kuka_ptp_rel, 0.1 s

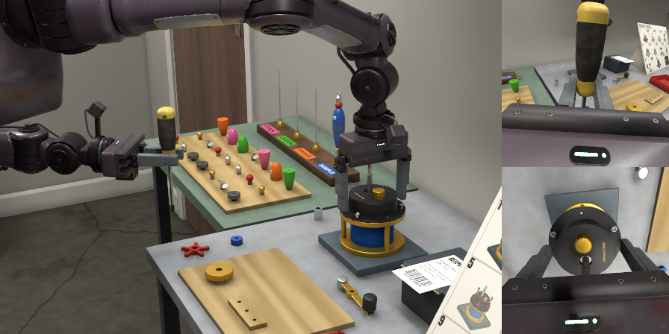R joints 101 61 -126 77 -66 11 43, 497 -458 107, 0 0 -100, -90 44 0, 105. L joints -19 20 -43 113 -14 4 0, 332 -137 161, 50 -87 0, -87 -50 0, 23. Torso joints 781. Base. Camera -629 -1207 693, 69 63 -36, 67 -75 -4

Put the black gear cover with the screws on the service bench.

R: PTP_REL {A1 0.12, A2 0.19, A3 0.04, A4 0.40, A5 0.05, A6 -0.35, A7 0.16}
R: GRIP(66.0)
L: GRIP(0.2)
